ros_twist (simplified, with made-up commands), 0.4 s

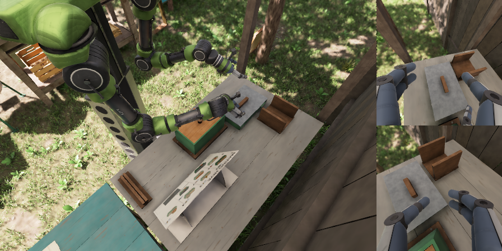R 524 130 177, 59 35 -73, 54 -84 4, 36, tips 0 -27 146, 12 26 146, -12 26 147. L 477 276 310, 57 53 -63, 68 -74 -1, 89, tips 0 54 146, 12 -53 147, -12 -53 147. Base. Camera 521 -575 1090, -21 50 -84, 95 29 -6

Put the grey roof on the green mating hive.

right_twist: {linear: {x: 0.018, y: 0.195, z: -0.087}, angular: {x: -0.10, y: 0.07, z: 0.66}}
right_gripper: {position: 0.036}
right_thumb: {thumb_x: 0.000, thumb_y: 0.000, thumb_z: 0.000}
right_index: {index_x: 0.000, index_y: 0.000, index_z: 0.000}
right_middle: {middle_x: 0.000, middle_y: 0.000, middle_z: 0.000}
left_twist: {linear: {x: 0.021, y: 0.036, z: 0.014}, angular: {x: 0.05, y: -0.07, z: 0.05}}
left_gripper: {position: 0.090}
left_thumb: {thumb_x: 0.000, thumb_y: 0.000, thumb_z: 0.000}
left_index: {index_x: 0.000, index_y: 0.000, index_z: 0.000}
left_middle: {middle_x: 0.000, middle_y: 0.000, middle_z: 0.000}
cmd_vel: {linear: {x: 0.000, y: 0.000}, angular: {z: 0.000}}
